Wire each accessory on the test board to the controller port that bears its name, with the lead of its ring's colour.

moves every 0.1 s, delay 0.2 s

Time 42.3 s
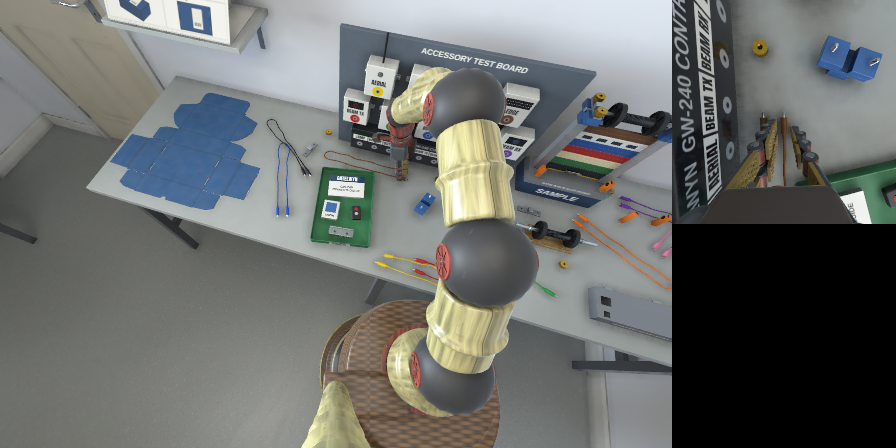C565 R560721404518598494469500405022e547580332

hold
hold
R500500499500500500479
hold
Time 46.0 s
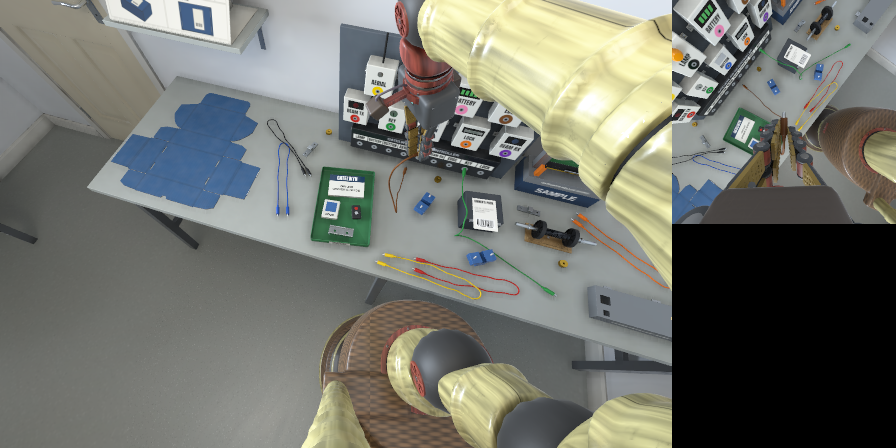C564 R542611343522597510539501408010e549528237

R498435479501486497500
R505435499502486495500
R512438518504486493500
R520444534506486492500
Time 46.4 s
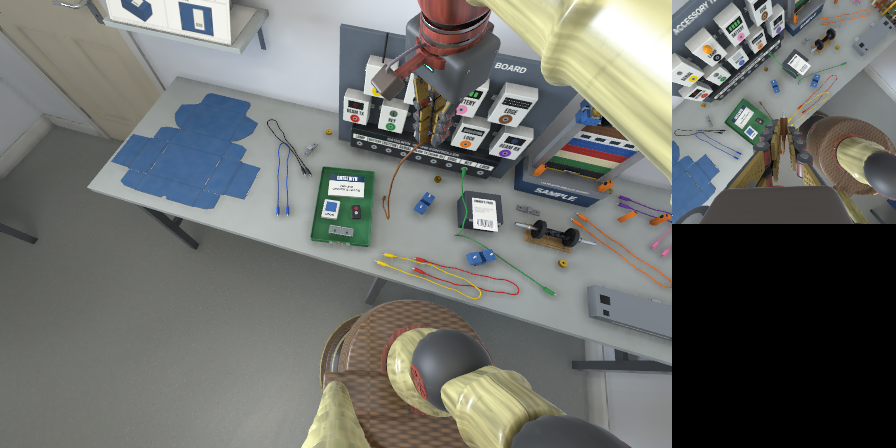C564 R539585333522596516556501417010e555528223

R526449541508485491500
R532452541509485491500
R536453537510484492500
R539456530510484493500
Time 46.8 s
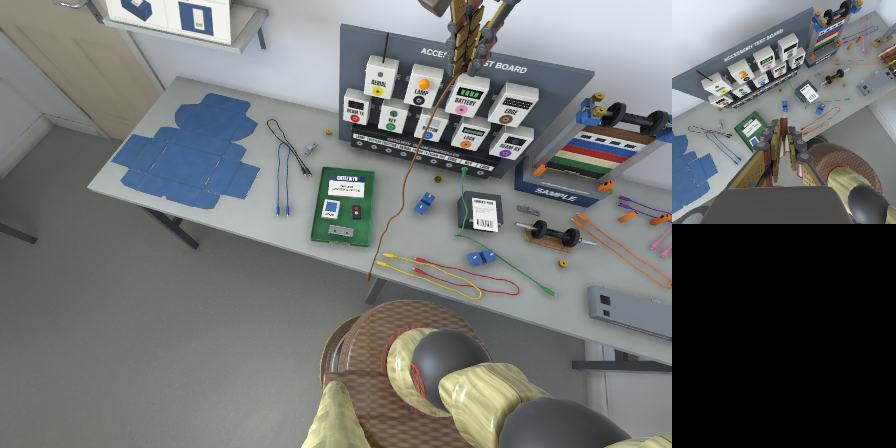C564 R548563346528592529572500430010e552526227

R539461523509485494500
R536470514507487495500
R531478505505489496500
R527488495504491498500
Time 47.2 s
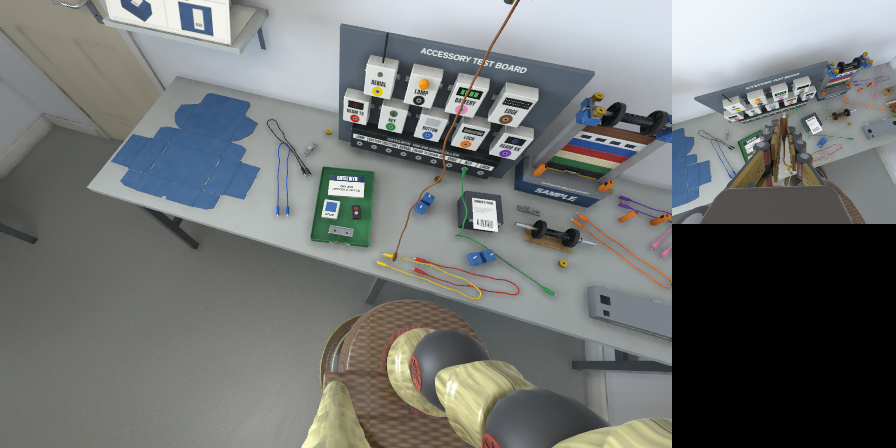C564 R562547358527585545585501448010e549526229

R524494488502493499500
R522497484501494499500
R522498484500494500500
R522499484500495500500
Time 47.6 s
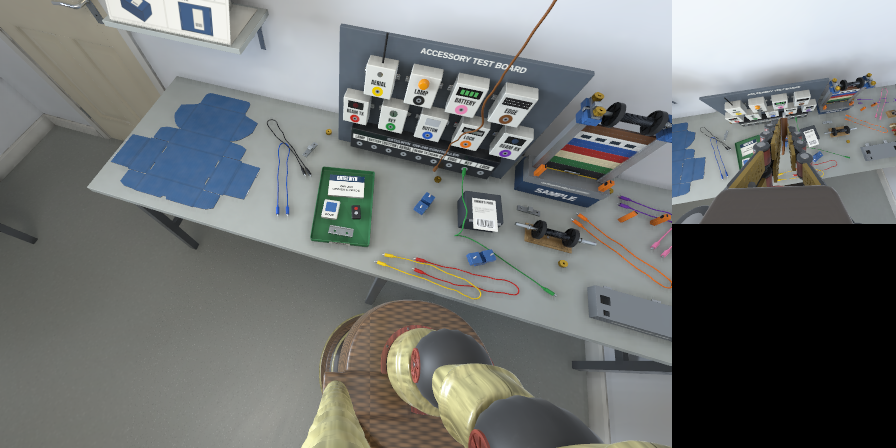C564 R573543355523582552591500459010e545526225

R522499485500495500500
R519499486500495499500
R516498487499496499500
R512498490499497500500
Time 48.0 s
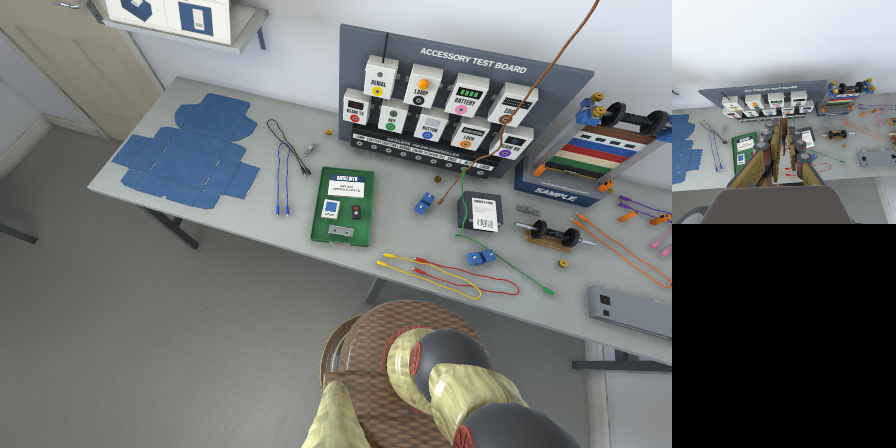C564 R582543349518582554594501467010e540527221

R509498494500498500500
R505499497
hold
hold
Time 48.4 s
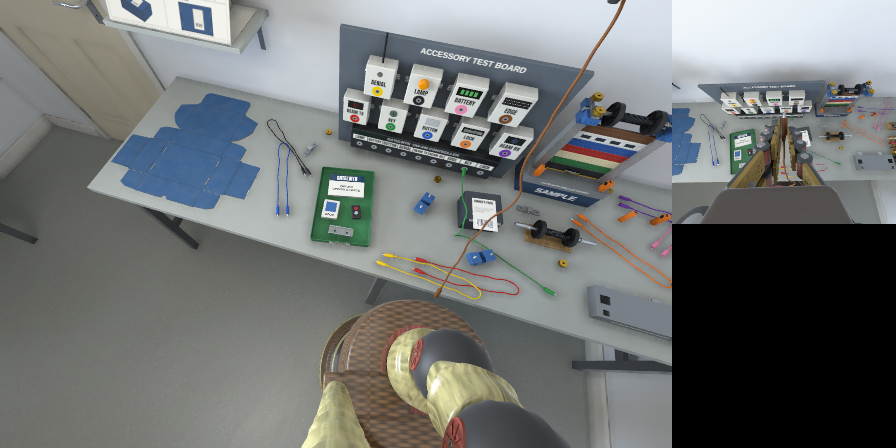C564 R586543346517582554596500471010e537527221

hold
hold
R501499498
hold
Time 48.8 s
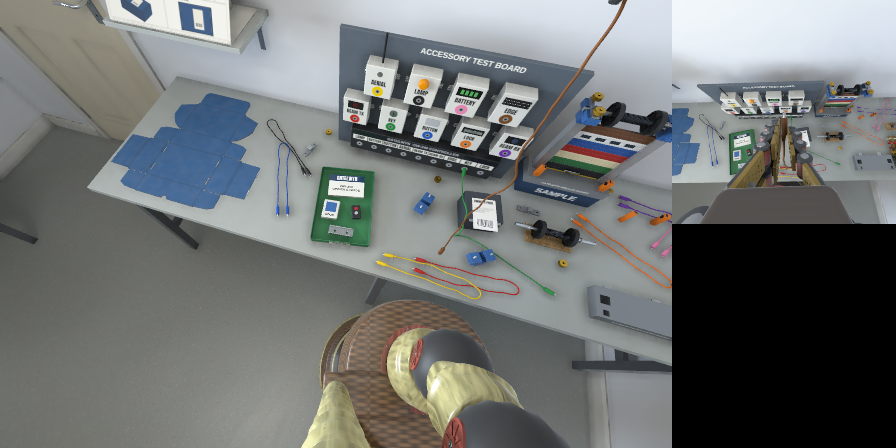C564 R586543346517582554596500470010e537527221

hold
hold
R501510500
R502522503
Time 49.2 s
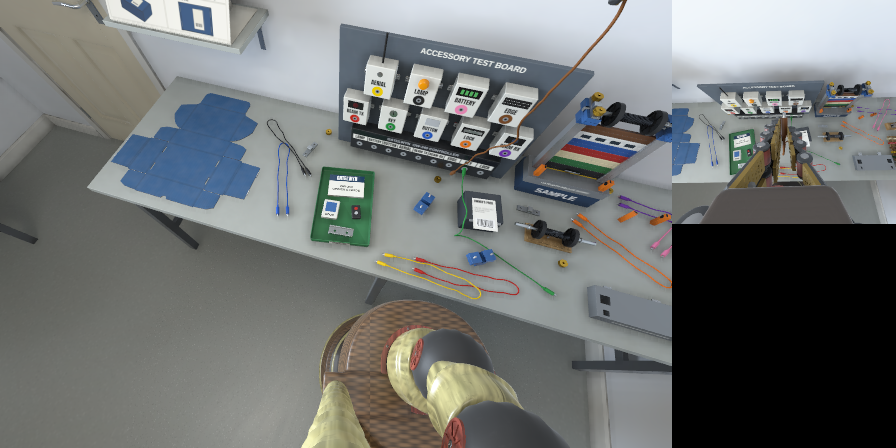C564 R586543346517582554596500470010e537528221

R503537507
R503546510
R505555517499500501500
R507557525498500501500
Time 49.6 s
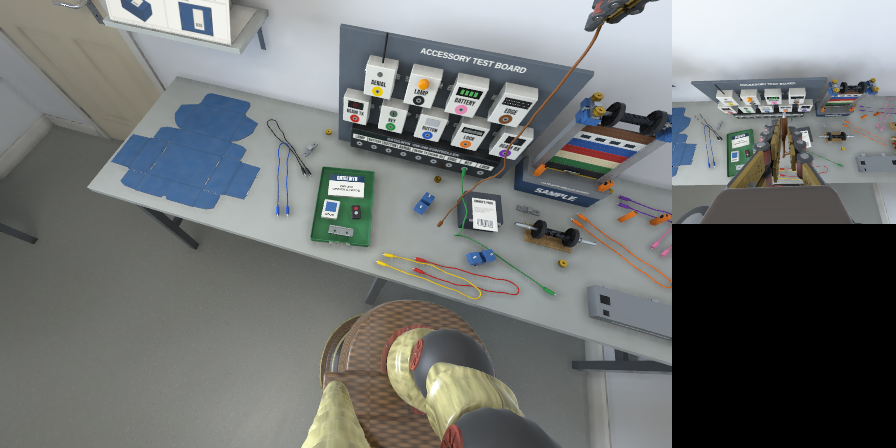C564 R586552348517582554596500470010e536528220

R510554535497500501500
R511550542496500501500
R511549542495500502500
R509553537495500502500
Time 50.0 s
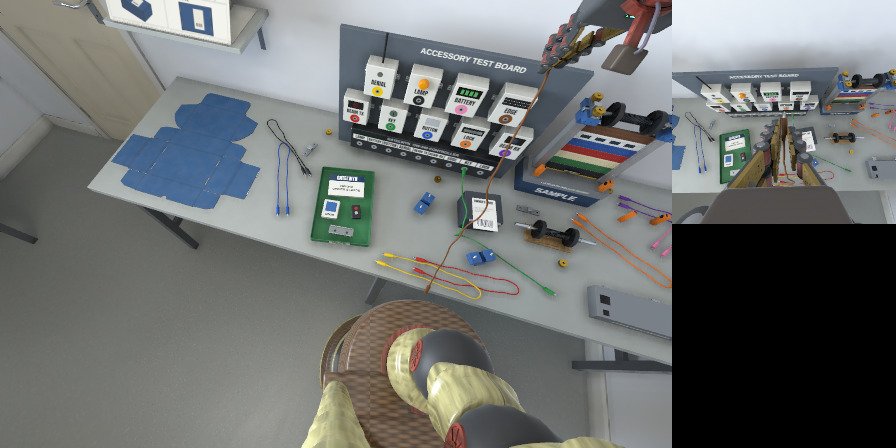C564 R589575359516584552596500471010e540528227

R507558527495500502500
R505561519495500501500
R504564512494500501500
R503566509494500502500
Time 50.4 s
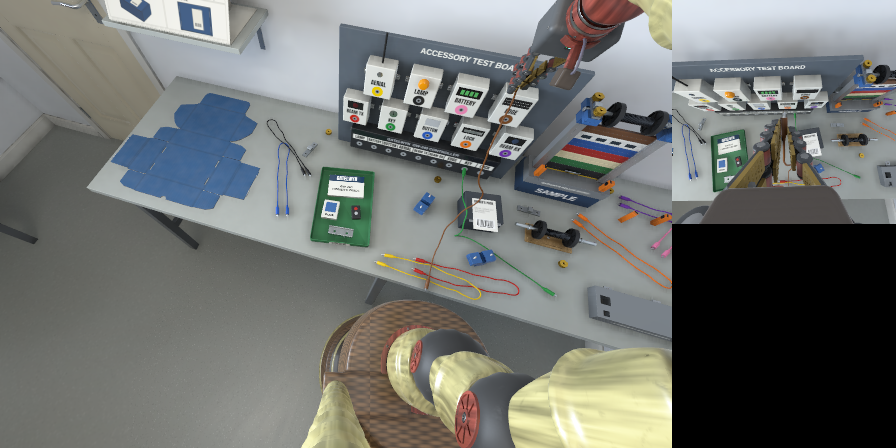C565 R592602375513589543596500471010e547527245

R502567507495500502500
R502567504495500502500
R501566503495500502500
R501566503494500502500
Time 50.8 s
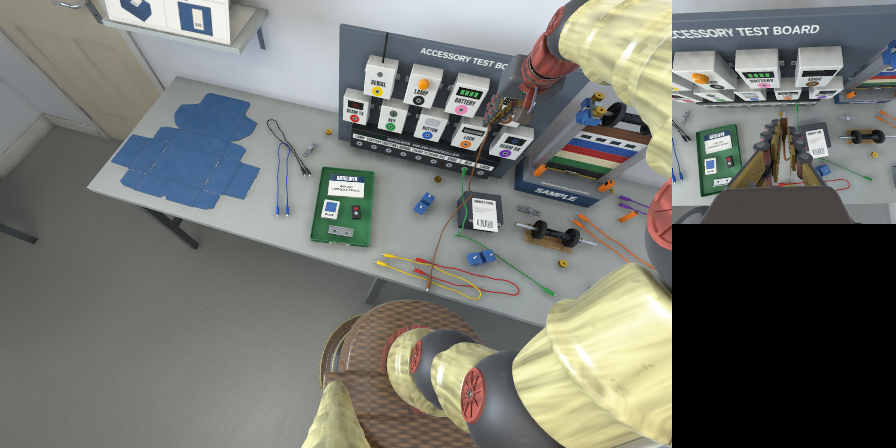C565 R594630379511593535596500471010e552529260

R501567503494500501500
R501567503495500501500
R501566503495500501500
R502564504495500502500
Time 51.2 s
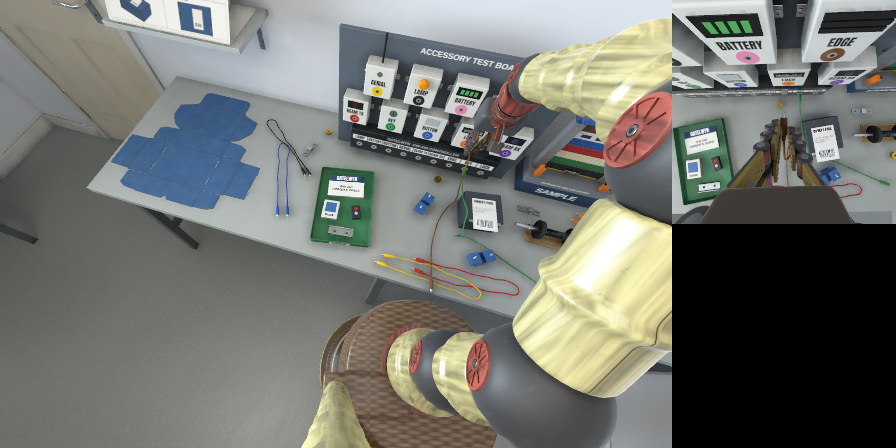C565 R594655381508596528596500471010e558535276

R503559508496500501500
R504555512497500501500
R505547516
R506542517499500500500
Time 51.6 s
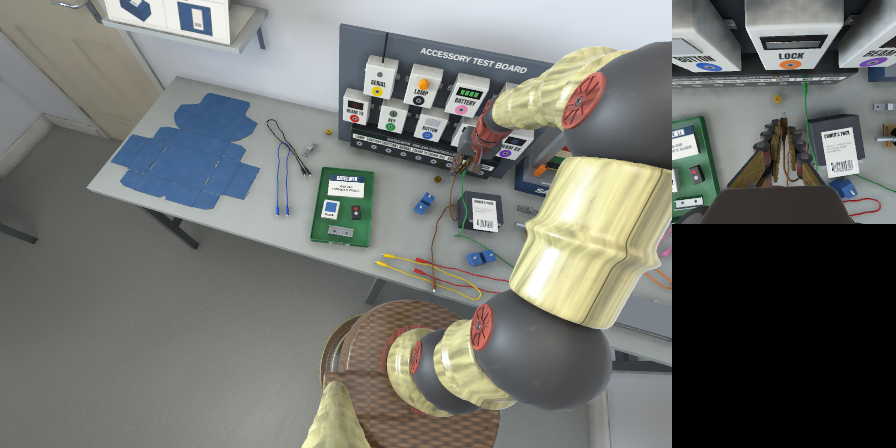C565 R595682383506598520596500471010e564545294

R507535519
R507530521
R506524519501500500500
R504518515
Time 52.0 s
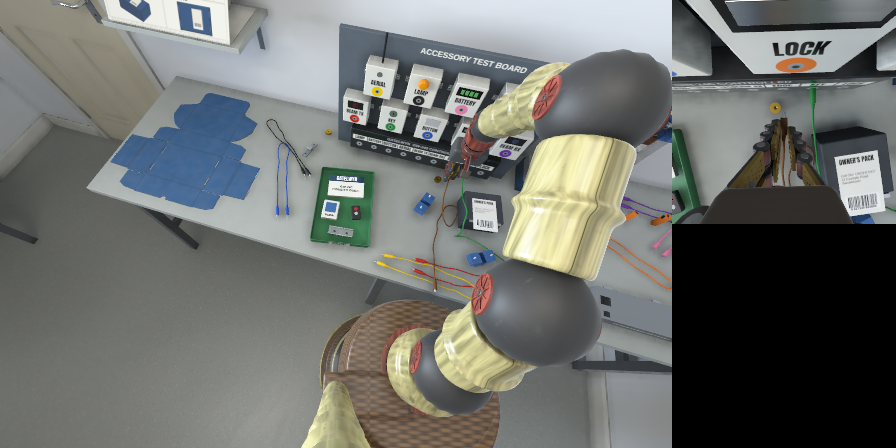C565 R597701390505598517596500471010e569557309

R503508508
R501501502
hold
hold
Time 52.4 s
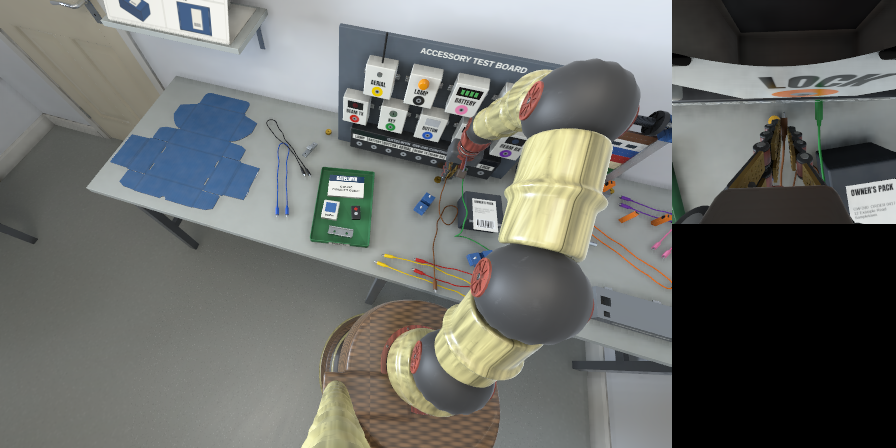C565 R599710396505598518596500471010e571565315

hold
hold
R499498500
R499498501
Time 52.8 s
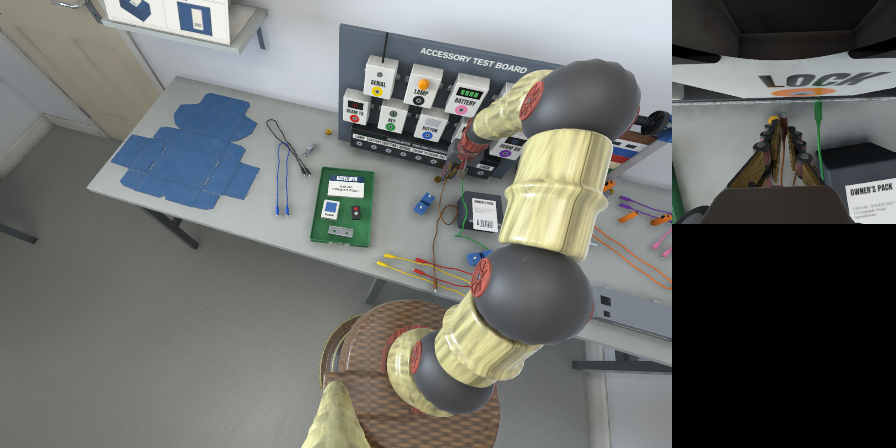C565 R599710396505598518596500471010e572565316

hold
R499498499
hold
hold
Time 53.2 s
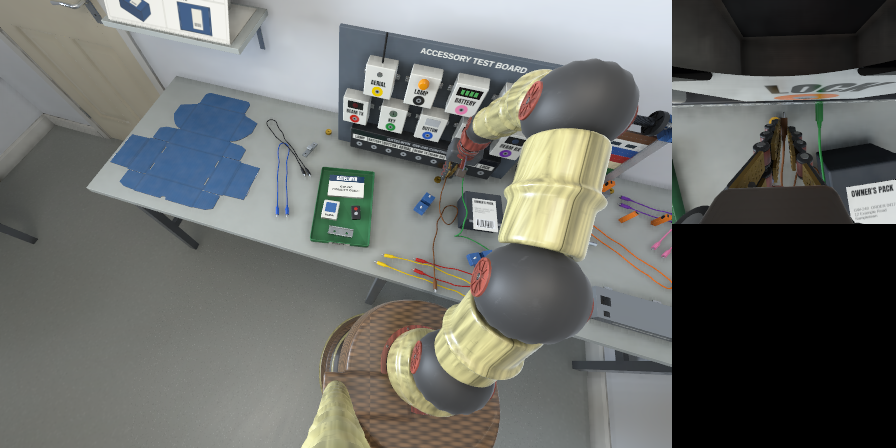C565 R599710397505598518596500471010e571565316

R502497503500499500500
R503496507
R503497508500499500500
R502498505
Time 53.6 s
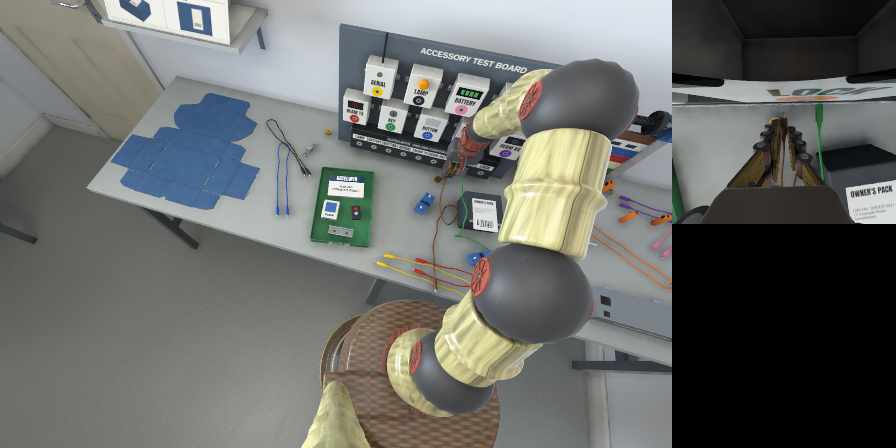C565 R599709398505598518596500472010e572565316

R502498504
R501497504501500500500
R501497503
hold
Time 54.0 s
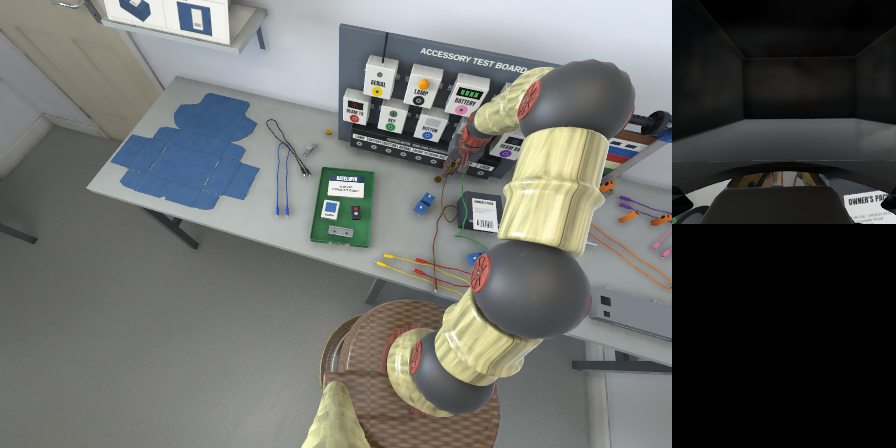C565 R600709400505598518596500472010e572566317

hold
R501497503
R502497505502500499500
R502496507
R502496507
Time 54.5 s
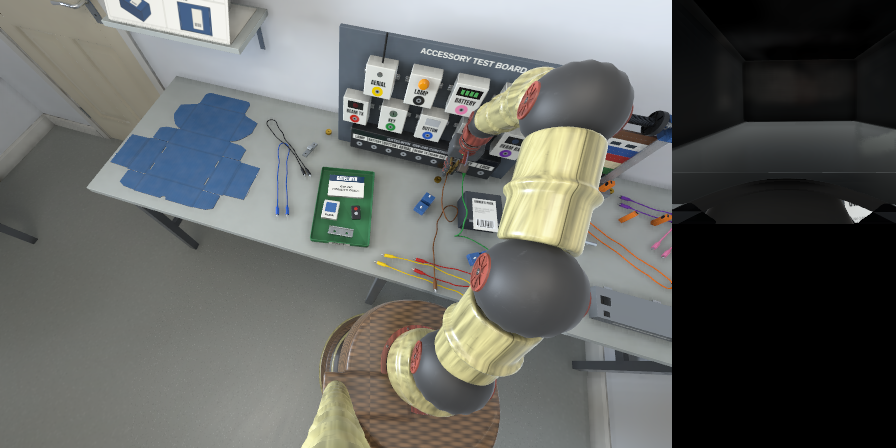C565 R600709400505598518596500472010e572566318

R502496507
R502496507
hold
R502496505
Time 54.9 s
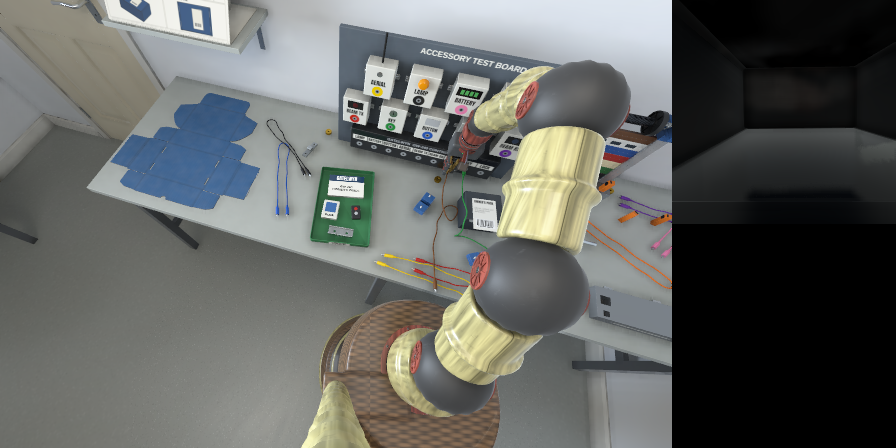C565 R601709402505598518596500472010e573567319

R501497502
R500498499501500500500
hold
hold
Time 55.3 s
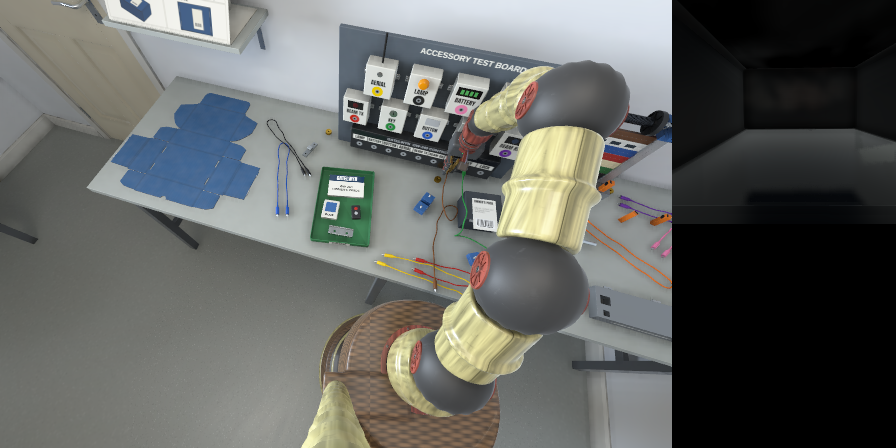C565 R601709402505598518596500472010e573567319

R499498499500500500516
hold
hold
hold
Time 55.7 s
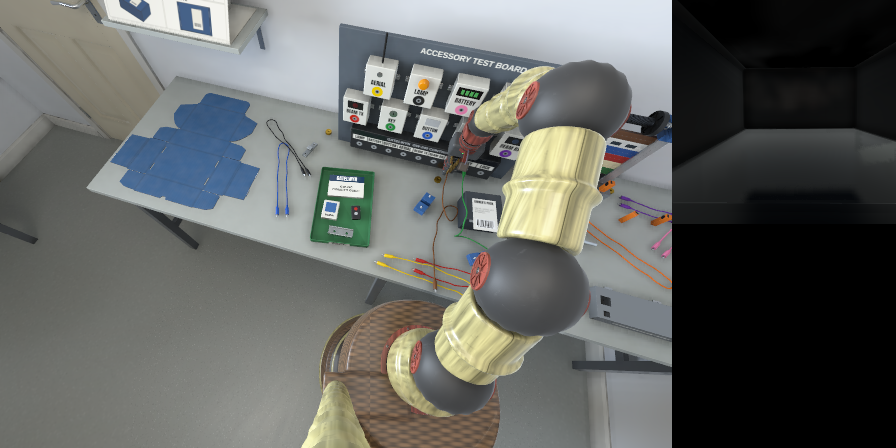C565 R601709402505598518596500472010e572567318

hold
hold
R500497497
R498492492
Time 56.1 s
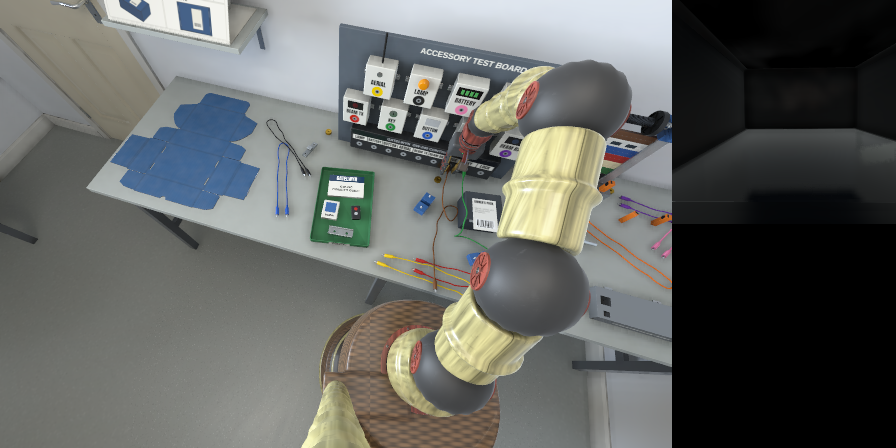C565 R600709402505598518596500472027e572567318

R496485485
R493478476
R490474466
R488476455498499501500
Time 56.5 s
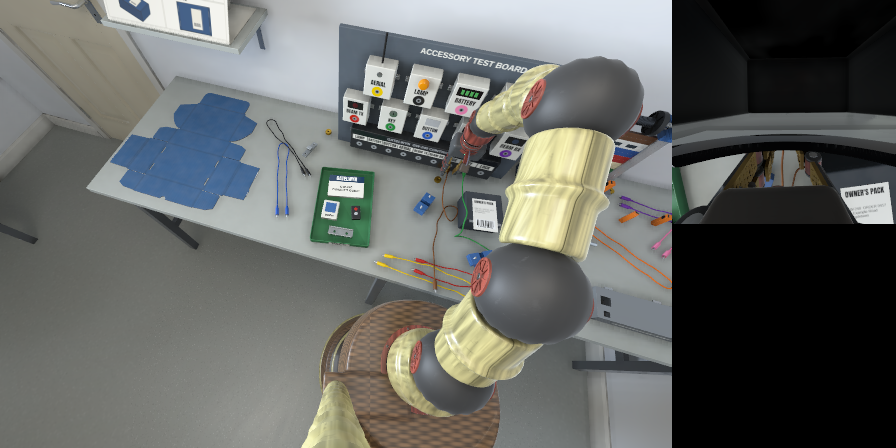C565 R599706397505598518596500472026e571564315

R486482446496499501500
R486489442494499501500
R485494440494498501500
R485500440494498502500
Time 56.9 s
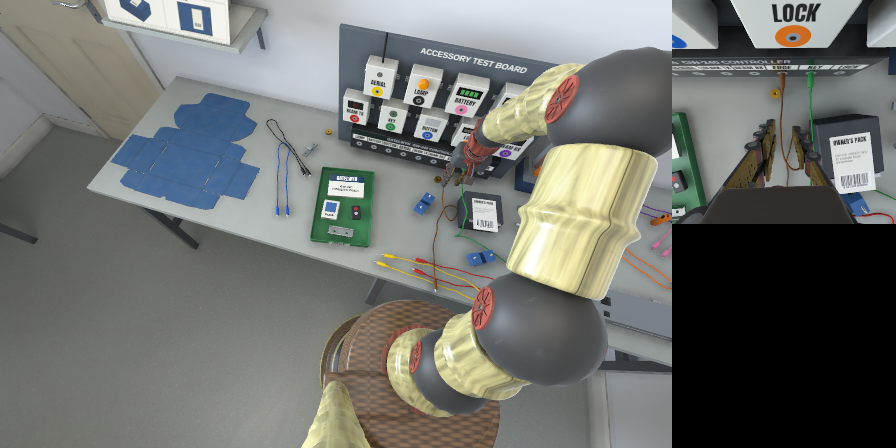C565 R595698382504599517596500473026e568553303

R485507439494498502500
R486514440493498502500e498494489
R487518444494498501500
R488518451495499501500
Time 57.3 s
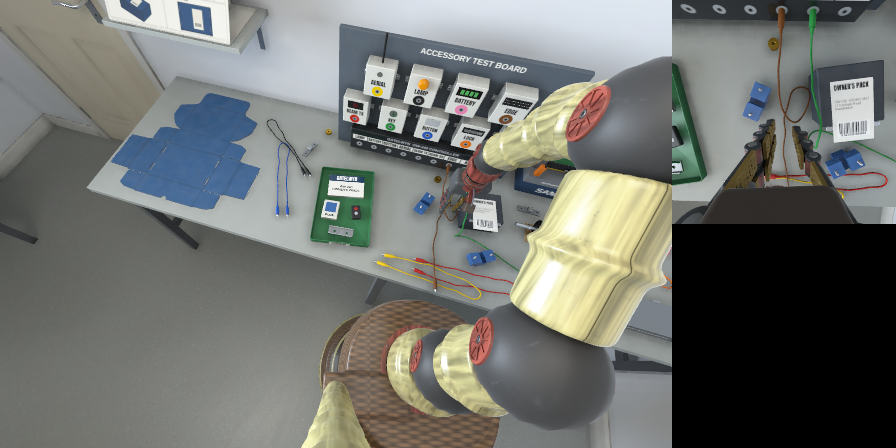C565 R588699355502600509597500476026e564546291

R489517458495499501500
R492512468496499501500
R495509478
R498504488
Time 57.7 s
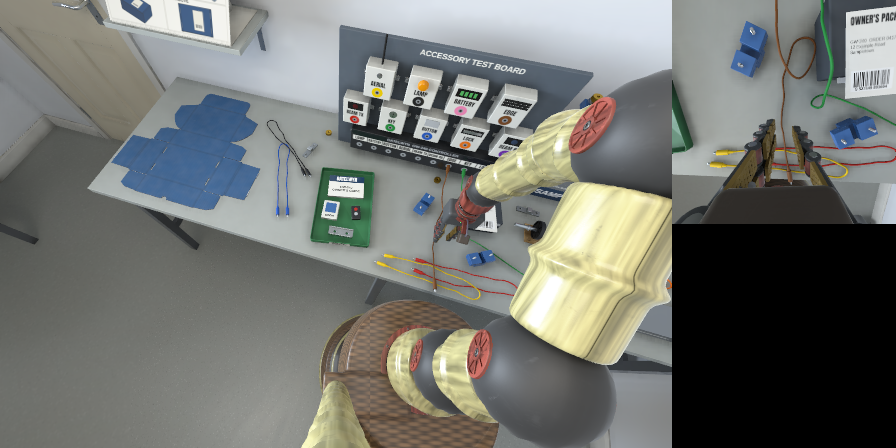C565 R583707336500600502598500478026e564546288

R500500495499500500500
R500498499
hold
R500501500
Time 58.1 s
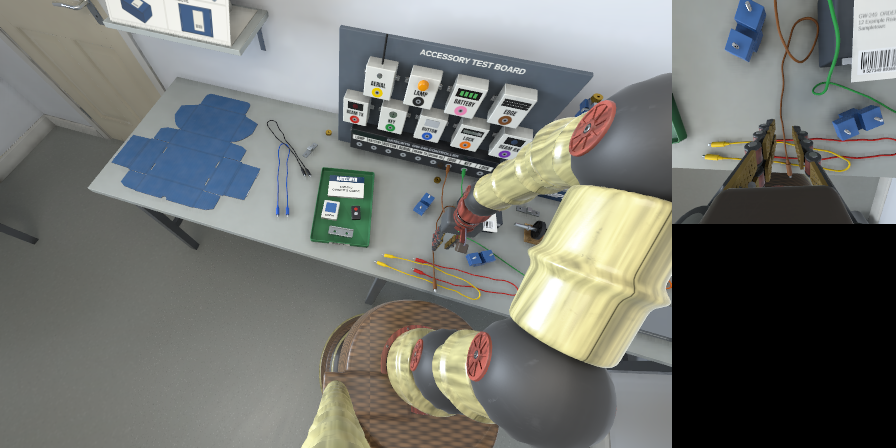C565 R582709331500600500598500478026e564547287

R499509499500497500500
R498518499500494500500
R497526500500493500500
R497530500500494500500
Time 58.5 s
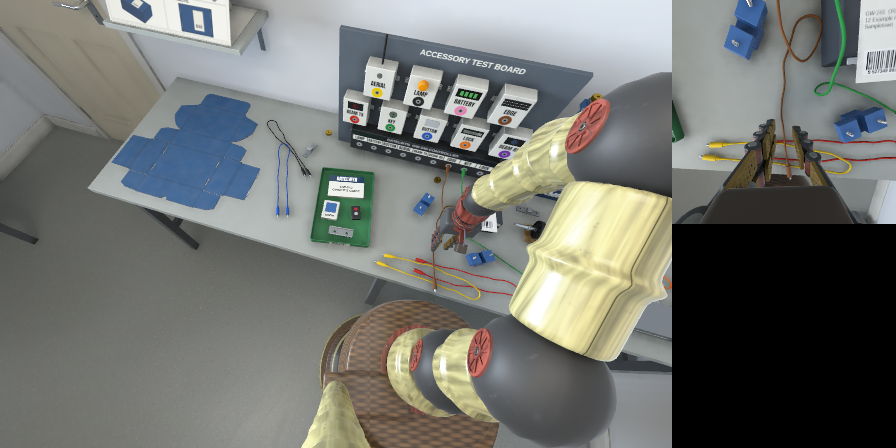C565 R582711332500600500598500480026e565548289

R498527499
R500519499
R500509499
hold
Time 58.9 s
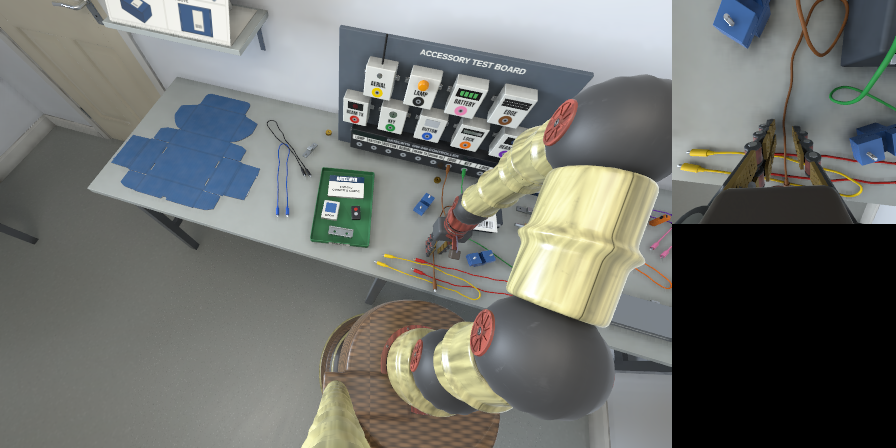C565 R581724331500600499599500488026e568556298

hold
R500502499500499500490
R500502499500499500490
R500502499500500500490
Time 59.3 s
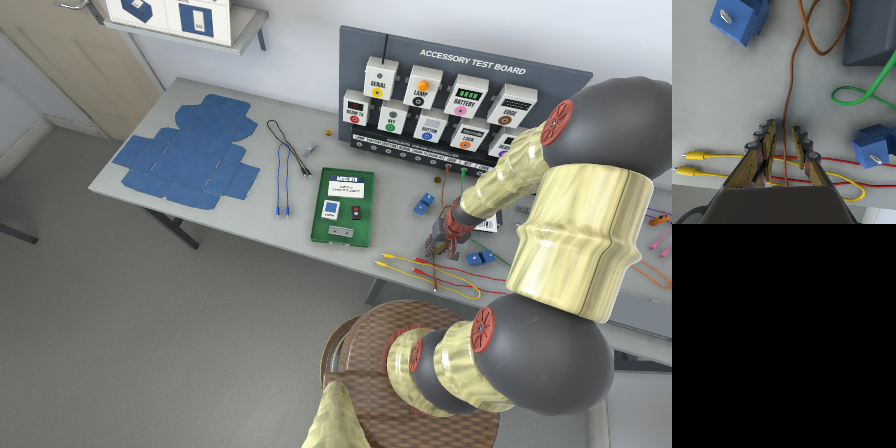C564 R581724332500600500599500487026e568557300

hold
hold
R500502499500500500490
R500502498500500500492
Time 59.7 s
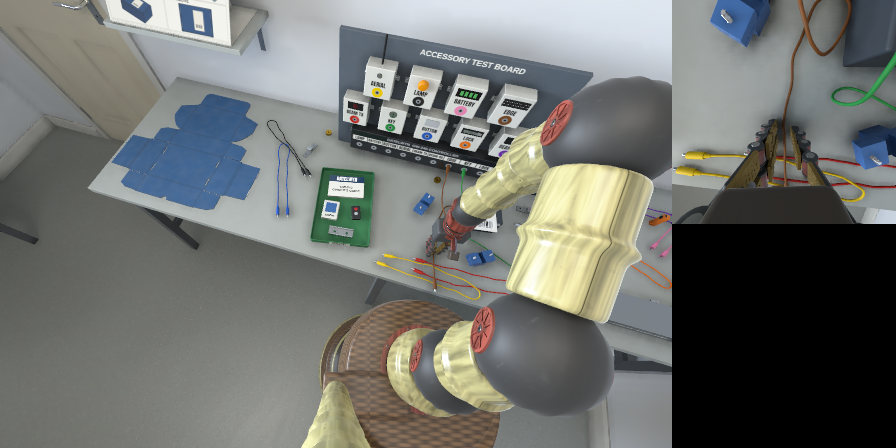C565 R581725332500600500599500488021e568557299

R500501498500500500486
hold
R500500499
hold
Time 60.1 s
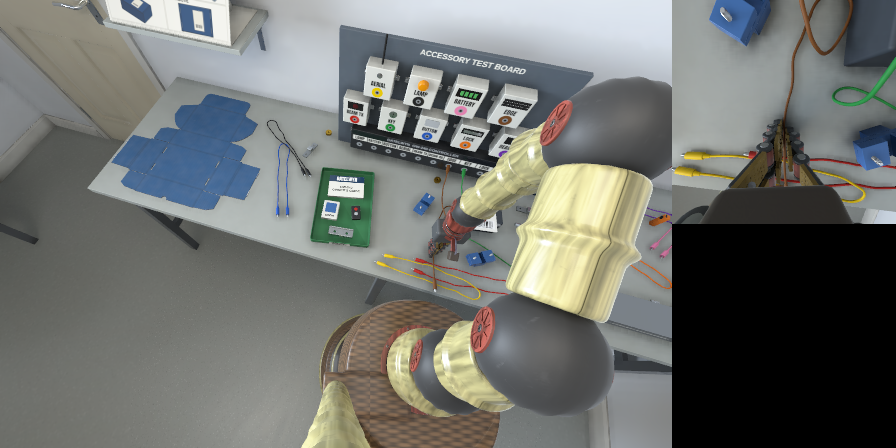C565 R581725332500600500599500488003e568557299

hold
R499489500500504500500
R499476501500507500500
R498461502500511500500
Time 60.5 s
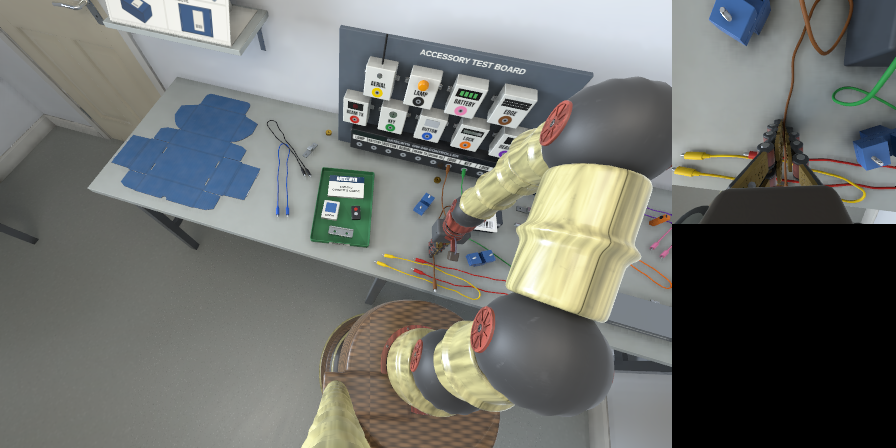C565 R581725332500600500599500488003e568557299

R496452502500514501500
R494448504499518501500
R491449506499522501500
R486457508499525500500
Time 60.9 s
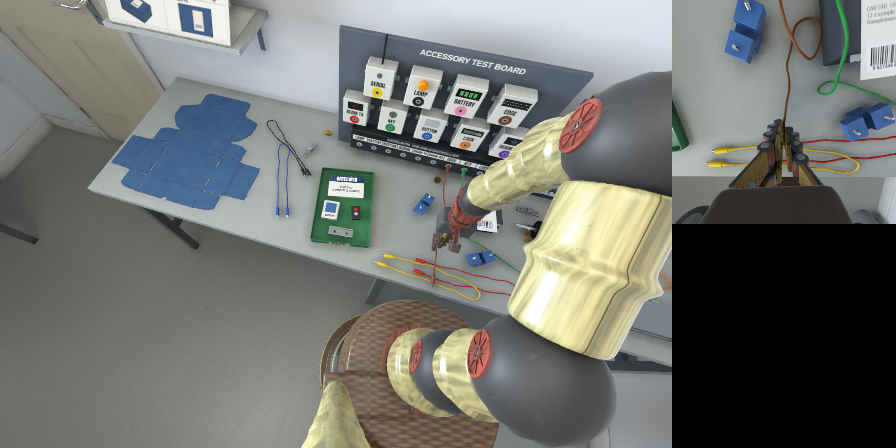C565 R580709333500600501596500471003e564548289

R482467509499526500500
R479478509499527500500
R478485509500527501500
R477491509500527501500
